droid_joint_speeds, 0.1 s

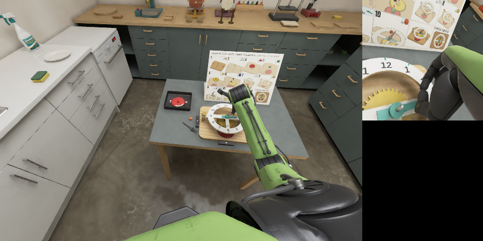R joints 19 32 97 -97 57, 522 -433 105, 0 0 -100, 47 -88 0, 0, tips 17 38 106, 20 53 108, 7 44 69, -10 41 61. Torso joints 771. Base. Camera 122 -21 669, 59 -17 -79, -27 -96 0

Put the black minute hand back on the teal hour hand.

[-0.06, -0.15, 0.30, -0.03, -0.33, 0.79, -0.001, -0.034, -0.012, -0.022, 0.029, -0.011, 0.000, -0.001, 0.010, 0.000, 0.000, 0.000, 0.000, 0.000, 0.000, 0.00]
